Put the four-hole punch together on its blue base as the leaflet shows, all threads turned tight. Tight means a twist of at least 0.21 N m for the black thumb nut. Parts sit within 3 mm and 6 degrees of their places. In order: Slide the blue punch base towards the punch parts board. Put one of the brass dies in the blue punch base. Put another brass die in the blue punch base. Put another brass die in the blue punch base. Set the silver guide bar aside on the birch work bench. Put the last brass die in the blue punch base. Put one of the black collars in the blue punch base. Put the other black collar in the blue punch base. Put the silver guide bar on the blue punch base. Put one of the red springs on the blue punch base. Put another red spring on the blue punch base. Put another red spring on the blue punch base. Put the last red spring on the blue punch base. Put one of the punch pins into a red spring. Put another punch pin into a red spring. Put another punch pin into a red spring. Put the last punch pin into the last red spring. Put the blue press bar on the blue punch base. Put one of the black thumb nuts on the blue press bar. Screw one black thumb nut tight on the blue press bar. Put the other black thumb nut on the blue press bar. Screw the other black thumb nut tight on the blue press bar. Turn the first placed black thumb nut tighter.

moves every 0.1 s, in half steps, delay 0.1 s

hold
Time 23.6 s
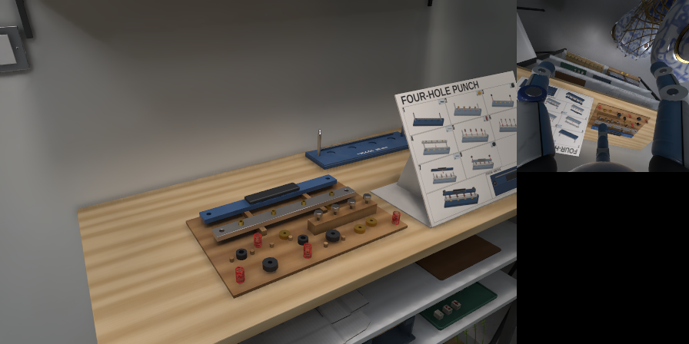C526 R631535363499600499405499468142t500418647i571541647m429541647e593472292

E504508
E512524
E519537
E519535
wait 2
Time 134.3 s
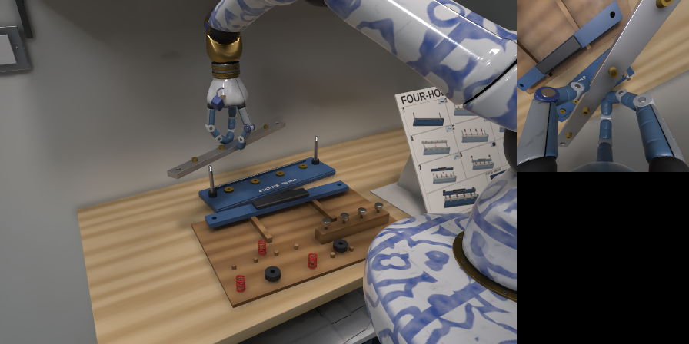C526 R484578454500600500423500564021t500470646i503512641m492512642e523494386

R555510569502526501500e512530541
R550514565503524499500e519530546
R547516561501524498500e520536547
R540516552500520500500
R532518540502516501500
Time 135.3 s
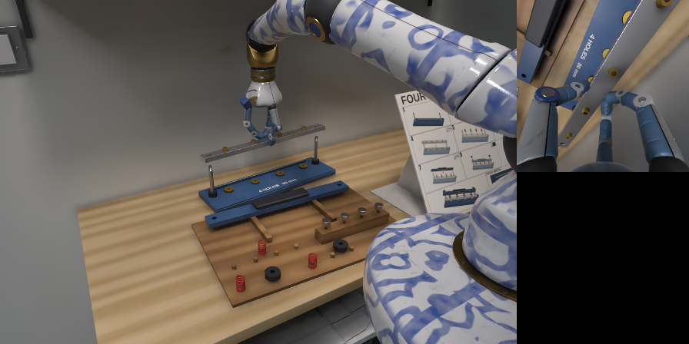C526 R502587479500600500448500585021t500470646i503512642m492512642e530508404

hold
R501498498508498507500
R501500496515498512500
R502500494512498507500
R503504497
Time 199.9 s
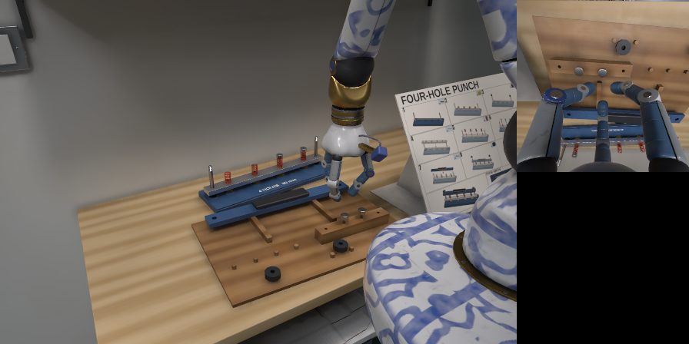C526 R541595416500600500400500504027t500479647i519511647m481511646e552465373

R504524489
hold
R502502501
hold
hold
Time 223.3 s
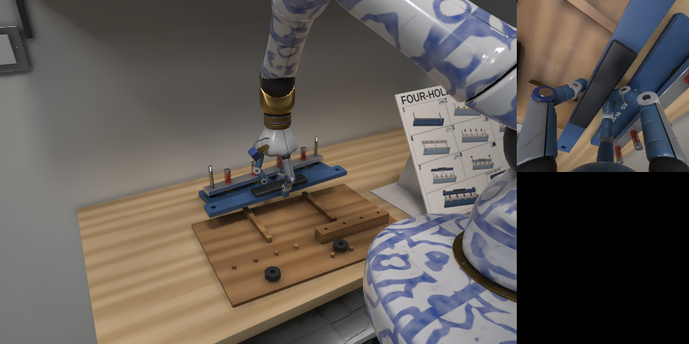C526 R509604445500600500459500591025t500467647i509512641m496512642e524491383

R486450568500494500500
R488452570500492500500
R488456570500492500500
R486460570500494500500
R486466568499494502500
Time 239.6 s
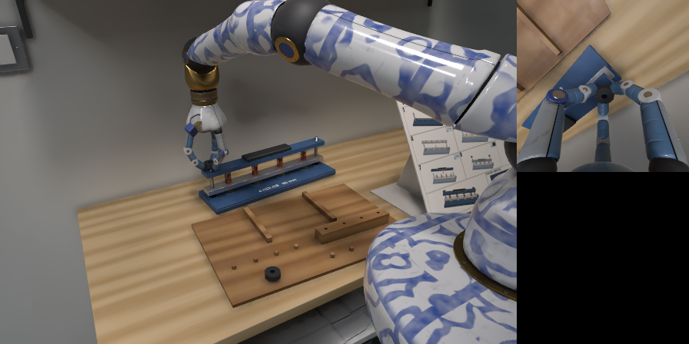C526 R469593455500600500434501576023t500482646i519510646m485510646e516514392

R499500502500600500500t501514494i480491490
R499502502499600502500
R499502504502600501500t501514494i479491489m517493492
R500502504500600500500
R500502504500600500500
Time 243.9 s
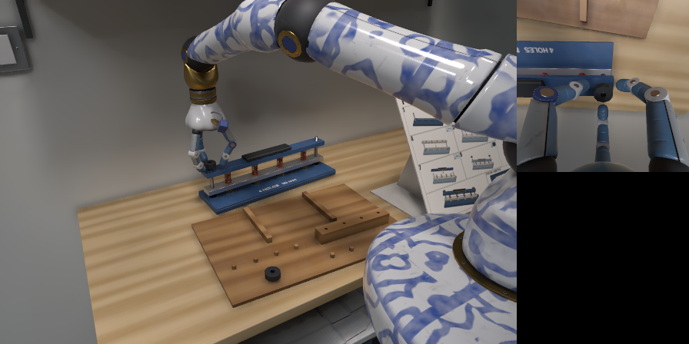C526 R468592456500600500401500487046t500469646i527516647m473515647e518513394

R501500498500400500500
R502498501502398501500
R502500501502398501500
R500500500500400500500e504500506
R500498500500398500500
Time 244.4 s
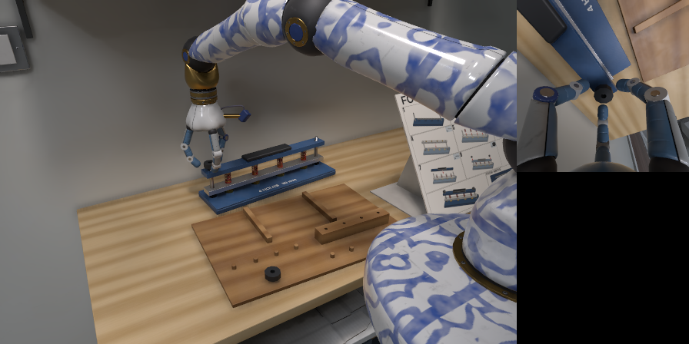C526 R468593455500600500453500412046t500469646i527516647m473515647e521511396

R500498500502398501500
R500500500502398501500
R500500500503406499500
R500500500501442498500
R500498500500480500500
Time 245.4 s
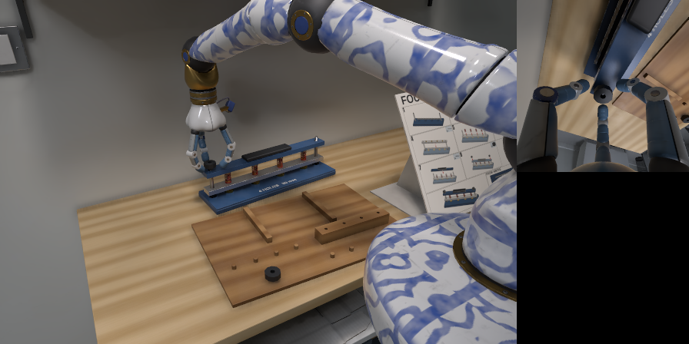C526 R468593455500600500543500410046t500469646i527516647m473515647e523510398

R500500500t500512500i489494500m511494500
Rt500503499i497498499m503498499
Rt500508497i489494496m511494496
Rt500504500i499499500m501500500
Rt500507498i492495497m508495497
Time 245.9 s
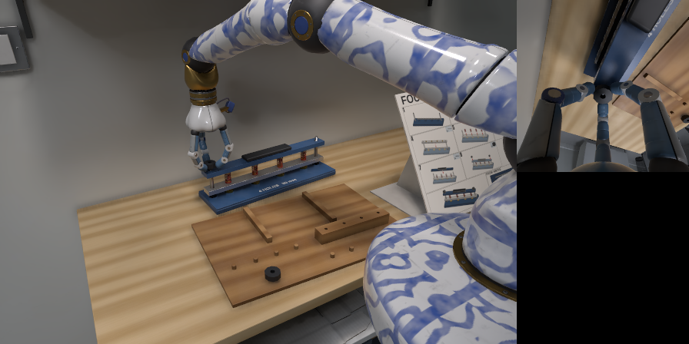C526 R468593455500600500543500410026t500479646i518510646m482511646e523510398

Rt500511495i484491492m516491492
R500500500500508500500t500516492i478487487m522487487
R500500500500544500500
R500500500500580500500
R500498500500598500500
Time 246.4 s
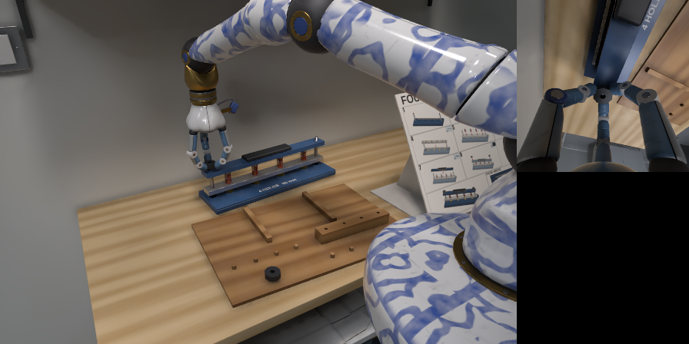C526 R468593455500600500530500405023t500481646i517510646m484511646e522510398

R499498502499604502500m519487488
R499500502497604501500e487510489
R499498502498604499500
R499498502500602500500
R499500502500604500500
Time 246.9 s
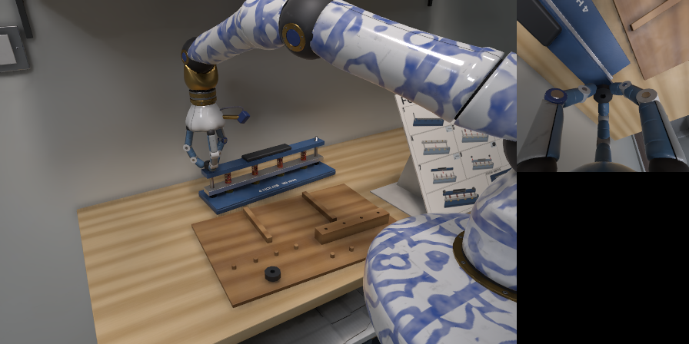C526 R468593455500600500432500426023t500481646i517509646m484511646e520512395

R499498502500604500500
R499498502500604500500
R500500500499604502500i478489487
R500500500499602502500
R501498503500602500500
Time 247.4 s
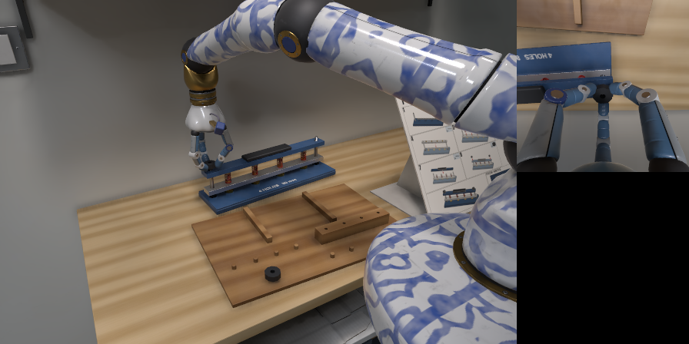C526 R468593455500600500401500515023t500481646i517509646m484511646e518513393

R501498503500602500500m518486489
R502500501499604502500e487508489
R502500501499604502500
R500498500500604500500
R502498501500604500500
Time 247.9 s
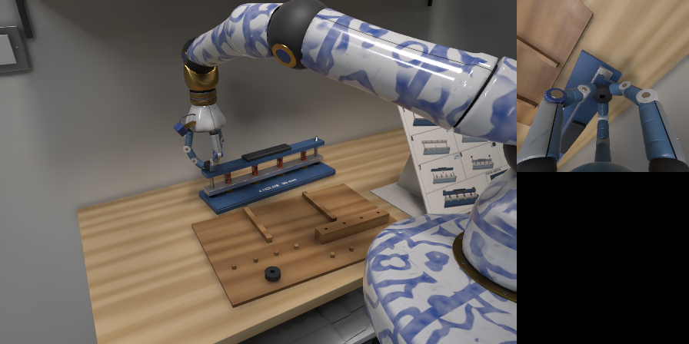C526 R468593455500600500456500590023t500481646i516510646m483510646e515515391

R502500501500604500500
R502500501500602500500
R502498501499602502500
R500498500499602502500
R500500500500604500500
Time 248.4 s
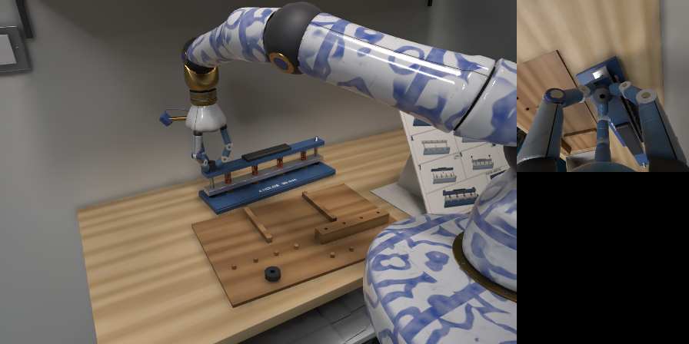C526 R468593456500600500550500587023t500480646i516510646m483510646e514516390

R501500498500604500500e487510489
R501498498500604500500i480489488m519488488
R500500500500604500500
R500500500500602500500
R500498500500596500500t500512495i485491492m515490492
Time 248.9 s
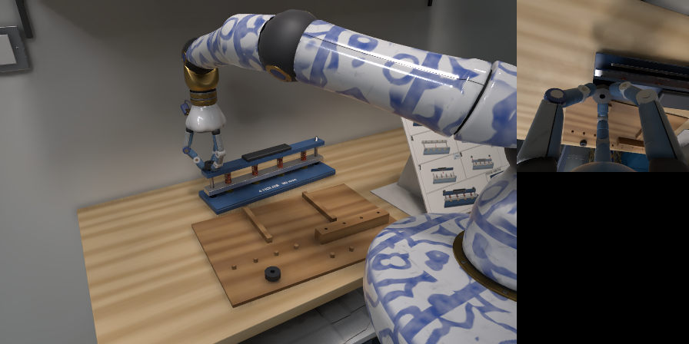C526 R468593455500600500599500517023t500480646i516510646m483510646e512518388

R500498500500560500500t500504499i495497498m505497498
Rt500499500i501500500m499500500
R500500500t500499500m499500500
Rt500498499i501501499m499500499
R500500500500500500500t500498499i501501499m499501499
Rt500495500i505503500m496502500
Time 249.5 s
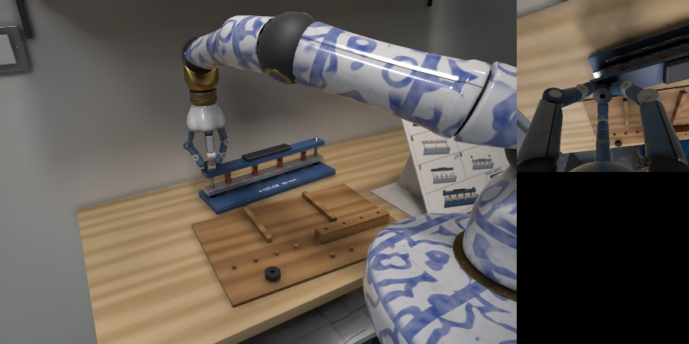C526 R468593455500600500596500471028t500478646i518511646m481511646e511519387

Ri505503500m495503500
hold
hold
R500500500500492500500t500499501i501500501
R500500500500456500500
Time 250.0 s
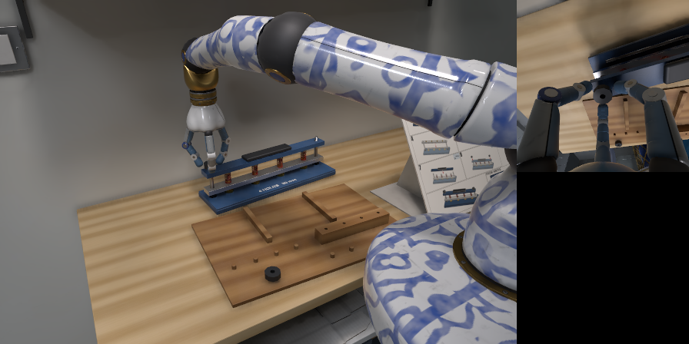C526 R468593455500600500596500472038t500474646i523514646m476514646e511519387

R500498500500418500500t500499500
R500498500500402500500m500500501
R502498501500398500500e504496501
R502500501500396500500
R500500500500396500500
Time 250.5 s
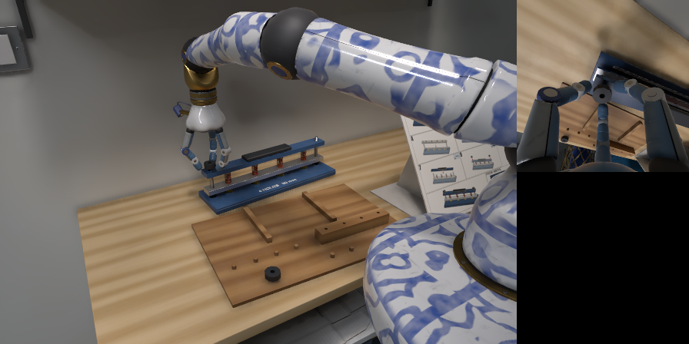C526 R468593456500600500587500549040t500472646i524514647m476514647e512518389

R500500500502398501500
R500500500502398501500
R500498500500396500500
R501498503500398500500
R500500500500396500500
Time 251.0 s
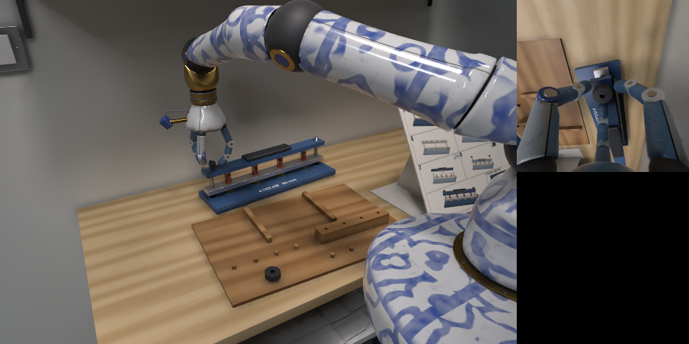C526 R468593456500600500509500600039t500472646i524514647m476514647e514515390

R498500499501396498500e503502503
R500498500501396498500
R500500500500398500500
R500500500500398500500
R500500500500398500500
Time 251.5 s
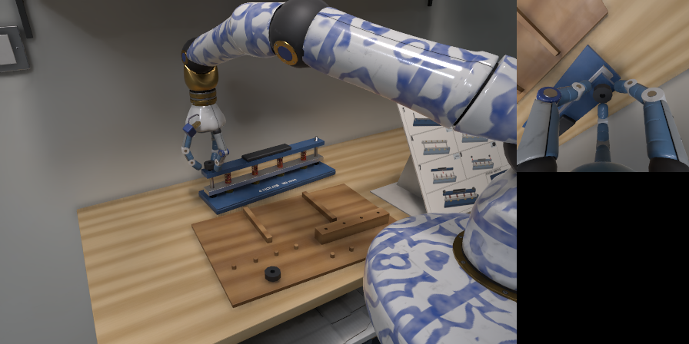C526 R468593456500600500423500563039t500472646i524514647m476514647e516514392

R500500500500396500500
R500498500500396500500
R501498498500398500500
R501500498502398501500e502494501
R500500500502398501500
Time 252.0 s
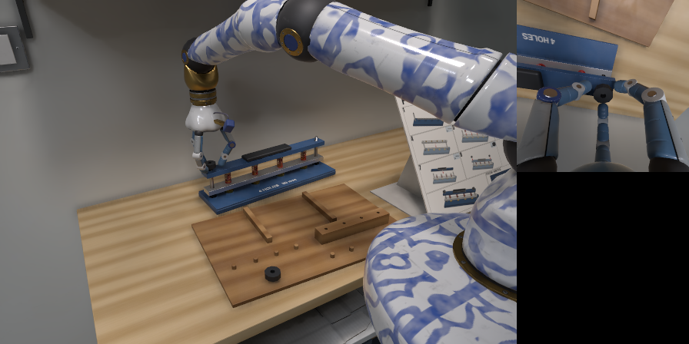C526 R468593455500600500404500471039t500472646i524514647m476514647e518513395

R498498499503398499500
R500498500501396498500
R501500498500396500500
R501502498500398500500
R502500501502398501500
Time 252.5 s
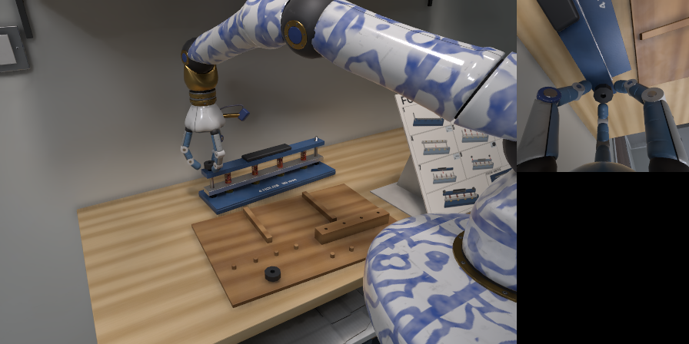C526 R468593455500600500470500405039t500472646i524514647m476514647e520512396

R500498500502398501500
R500498500500404500500
R500498500500440500500
hold
R503500499500498500500
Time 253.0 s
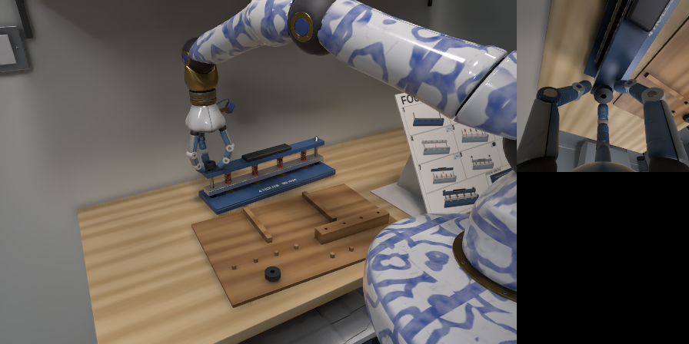C526 R468593455500600500542500409039t500472646i524514647m476514647e523511399

R500500500500500500500
hold
hold
Rt500502501i497498500m503498500
Rt500508500i495497499m505497499
Rt500505500i495497500m505497500
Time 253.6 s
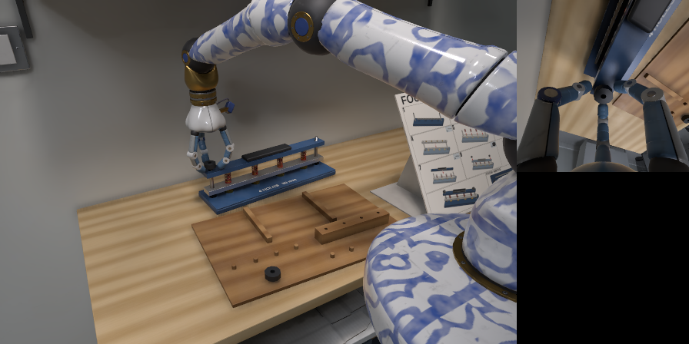C526 R468593455500600500543500410037t500473647i522513647m477513647e523511399

Rt500506500i495497500m505497500
Rt500504500i496497500m504497500
Rt500502499i497498498m503498498
Rt500506497i491495495m509495495
Rt500511494i485491491m515491491
R500498500500508500500t500513493i482490490m517490490
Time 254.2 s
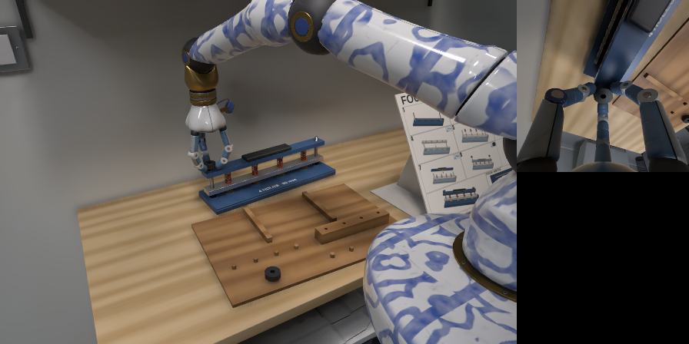C526 R468593455500600500543500410025t500480646i518510646m482510646e523511399

R500498500500544500500t500514493m518490490
R500498500500580500500i481489489e488500487
R500498500500598500500t500514493i480489488m519489489
R500498500500604500500
R500498500500602500500i479489488
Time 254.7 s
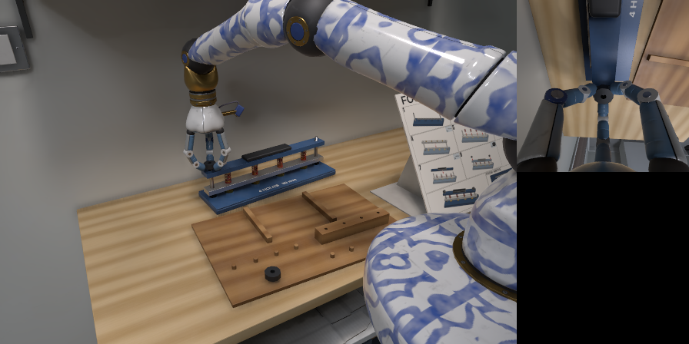C526 R468594455500600500493500400023t500481645i518510646m483510645e521511397

R500498500500604500500
R500498500499604502500
R500498500497604501500
R500496500498602499500
R500498500500602500500e487506489
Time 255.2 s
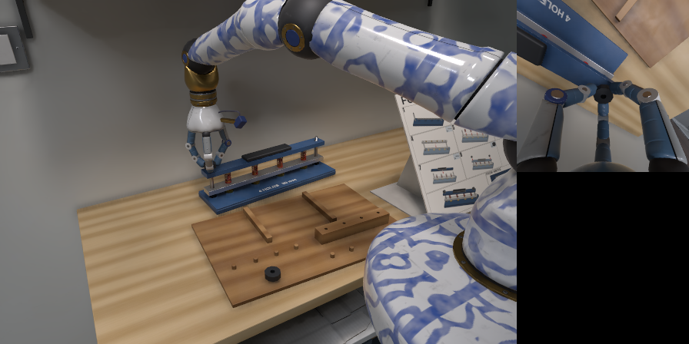C526 R468594455500600500414500450023t500481645i518509646m484510645e519512395

R500498500500604500500
R500496500499604502500
R500498500499604502500t500515493i478491488m517489490
R500498500500602500500
R499498502500602500500
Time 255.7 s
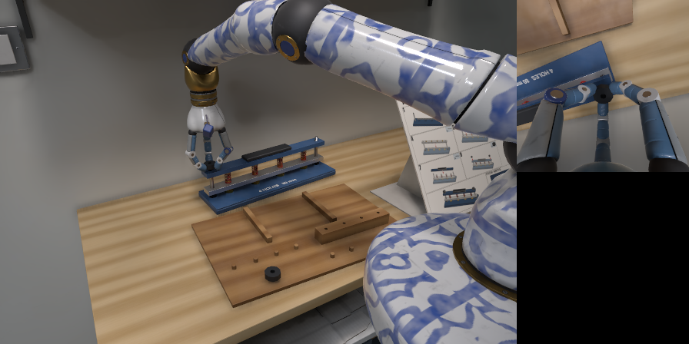C526 R468594456500600500410500543023t500481646i518509646m484510645e517514393

R499498502500604500500
R500498500500604500500e491508490
R500498500499602502500
R499498502499602502500
R501498503500604500500
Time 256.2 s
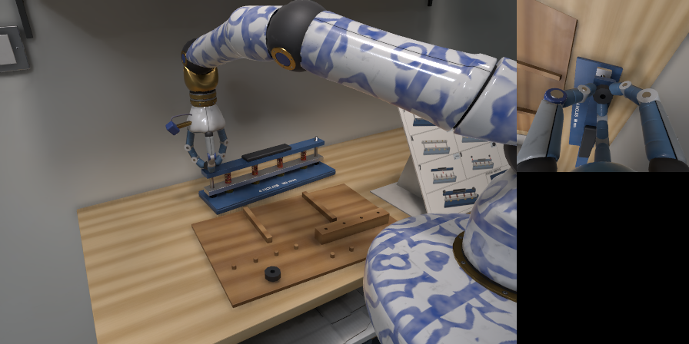C526 R468594455500600500484500599023t500481646i517510646m483509646e515515391

R502498501500604500500i480490489m519491490
R500498500500604500500
R500498500500602500500e489510489
R500498500500604500500
R502498501500602500500
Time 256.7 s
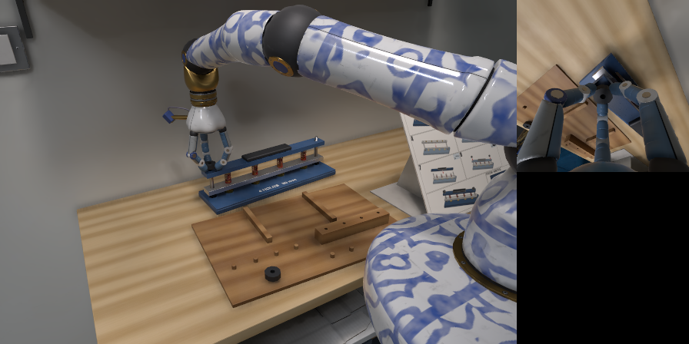C526 R468593455500600500573500568023t500481646i517510646m483509646e513517389

R501498503500604500500
R502498501500604500500
R500498500500596500500t500512495i485492492m515492493
R502498501500560500500t500504499i495497498m505497498
R502498501500522500500t500499500i501500500m499500500
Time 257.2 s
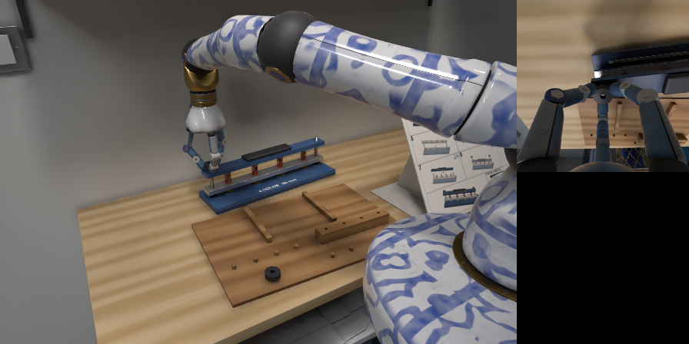C526 R468593455500600500598500481023t500481646i517510646m483510646e511519388

Rt500499500i501501500m499501500
Rt500498499i501501499m499501499
Rt500498499i502501499m499501499
Rt500496500i504503500m497502500
Rt500495501i504503501m496503501
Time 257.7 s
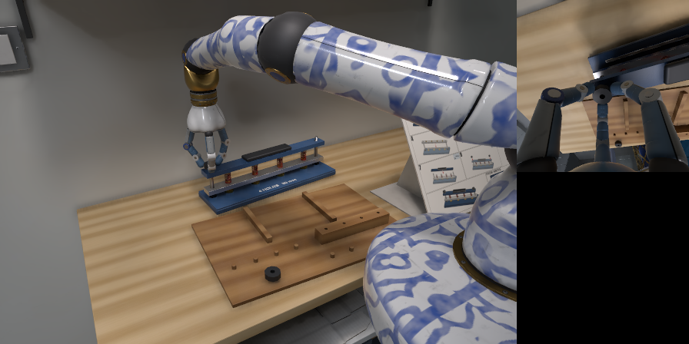C526 R468593456500600500596500471029t500477646i519511645m480511646e511519388

Ri503502501
hold
R500500500500494500500i502501500
R500500500500458500500
R500498500500418500500e502500501
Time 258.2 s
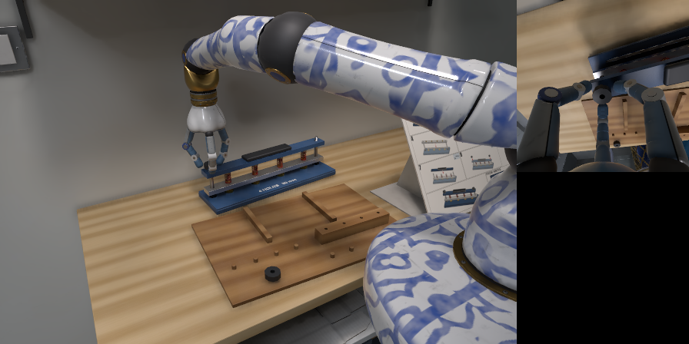C526 R468593456500600500597500477038t500473647i523514646m476514647e512519388

R500498500502400501500
R500500500502398501500
R502498501500396500500
R501498503501396498500
R499500502501398498500
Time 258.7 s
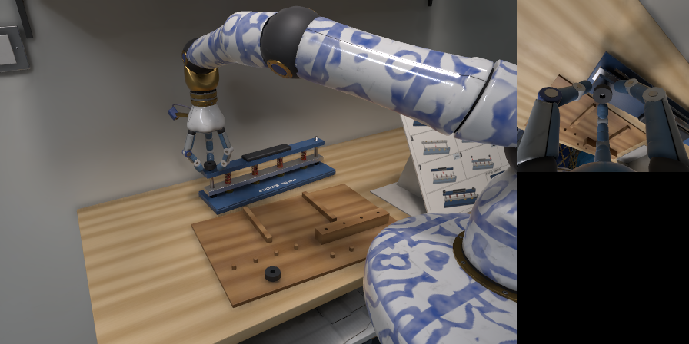C526 R469593456500600500576500565039t500473647i524514646m476514647e513517389

R500500500500396500500
R502500501500396500500
R502498501500398500500e503496503
R500498500500398500500
R498500499500398500500
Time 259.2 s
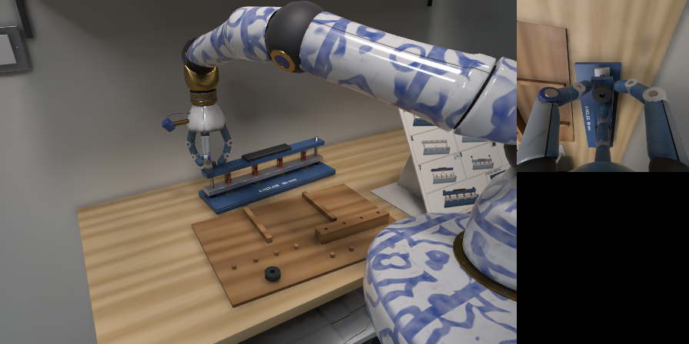C526 R468593456500600500489500599039t500473647i524514646m476514647e514516391

R500500500500396500500
R500500500500396500500
R500500500500398500500
R500498500502396501500
R500498500502398501500
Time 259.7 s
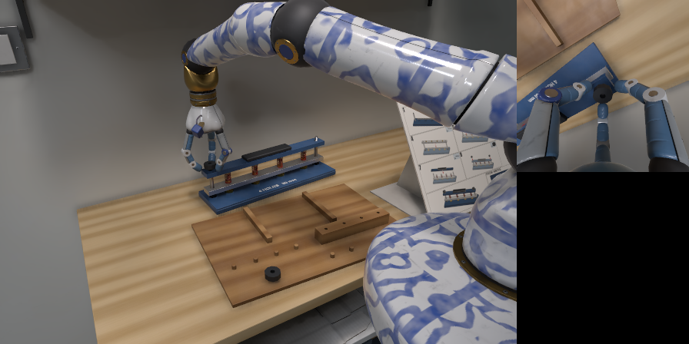C526 R468594456500600500412500547039t500473647i524514646m476514647e516514393

R499500497500398500500e505500504
R498500499500396500500
R500500500501396498500
R502498501503398499500
R500498500502398501500
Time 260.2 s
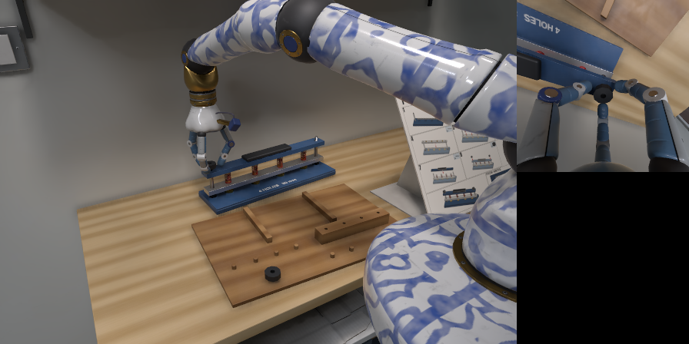C526 R468594456500600500407500462039t500473647i524514646m476514647e518513394

R500500500500398500500
R501500498500398500500
R501500498500396500500
R501498498500396500500e505498504
R500500500502398501500
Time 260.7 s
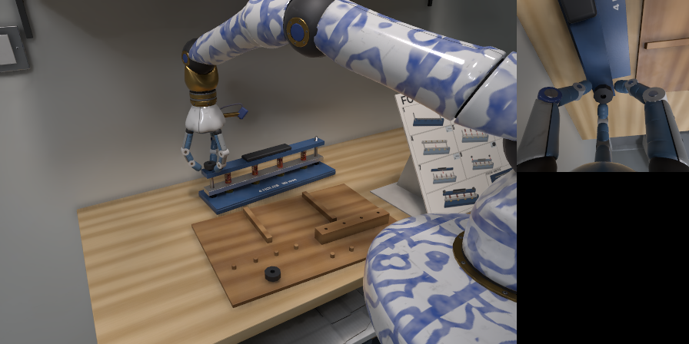C526 R468593455500600500489500401039t500473647i524514646m476514647e521512397

R502500501502404501500
R502498501502440501500
R500498500500480500500
hold
hold
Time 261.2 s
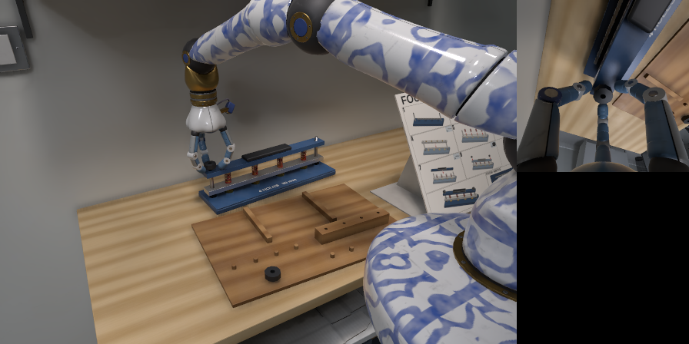C526 R468593455500600500543500410039t500473647i524514646m476514647e522511398

hold
R501500498t500503500i498499500m503498500
Rt500505500i493496500m505497500
Rt500505500i492495500
Rt500505500i496498500m505497500
Rt500505500i496498500m504497500
